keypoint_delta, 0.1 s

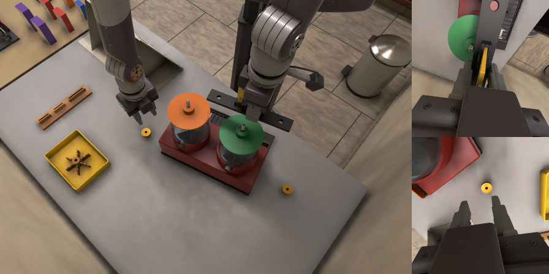R -179 717 419, 1 100 1, -77 2 -63, 39. L 110 537 326, 1 100 0, 43 0 90, 29. Base. Camera 1667, 0 90 43, 100 0 0

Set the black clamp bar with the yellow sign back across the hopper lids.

R487550506493501505503500494 L451503509495500491502500509 B500500500
